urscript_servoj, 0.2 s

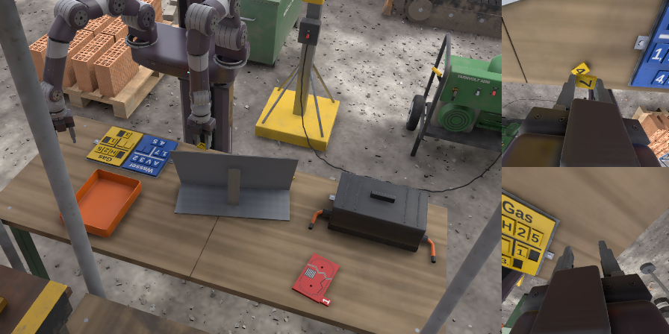R joints 16 52 21 80 0 27 -58, 482 -314 74, -1 0 -100, 67 -75 0, 50. L joints -5 22 55 106 40 -2 -41, 307 171 71, -1 2 -100, -11 -99 -2, 37. Torso joints 841. Base. Camera 1566 722 1270, -69 -20 -69, -31 95 5
servoj([0.2876, 0.9056, 0.3735, 1.3960, -0.0075, 0.4706, -1.0110]) # right
rq_move(120) # right
servoj([-0.0869, 0.3760, 0.9520, 1.8423, 0.6924, -0.0272, -0.7142]) # left
rq_move(155) # left
set_torso([0.841])
set_base([0.000, 0.000, 0.0000])

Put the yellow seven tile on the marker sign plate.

servoj([0.2876, 0.9122, 0.3738, 1.3911, -0.0066, 0.4684, -1.0124]) # right
servoj([-0.3445, 0.4760, 0.8169, 1.8612, 0.9537, 0.0022, -0.4042]) # left
rq_move(185) # left
set_torso([0.843])
set_base([0.000, 0.000, 0.0001])
